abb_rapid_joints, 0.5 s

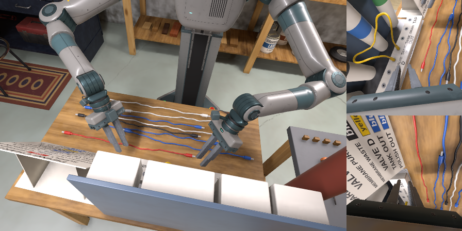R joints 61 53 -77 101 -109 51 -19, 671 -238 95, 37 39 -84, -88 45 -17, 26. L joints 60 35 -74 103 -126 63 1, 669 73 100, 38 -37 -85, -87 -46 -19, 26. Torso joints 739. Base. Camera 1005 -24 800, -59 -5 -80, -17 98 6
T_ROB_R: MoveAbsJ [61.2,53.0,-76.7,101.0,-108.9,50.6,-18.7], vmax, fine, tool0;
T_ROB_R: g_MoveTo 25.6;
T_ROB_L: MoveAbsJ [59.7,35.1,-74.0,103.4,-126.3,62.9,1.5], vmax, fine, tool0;
T_ROB_L: g_MoveTo 25.5;
Set_torso [739.0];
Set_base [0.0,0.0,0.0];

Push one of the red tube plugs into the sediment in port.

T_ROB_R: MoveAbsJ [72.2,55.7,-85.4,94.8,-105.7,75.1,-38.7], vmax, fine, tool0;
T_ROB_L: MoveAbsJ [71.8,20.0,-84.5,93.8,-114.6,88.2,-6.2], vmax, fine, tool0;
Set_base [0.2,0.0,0.0];
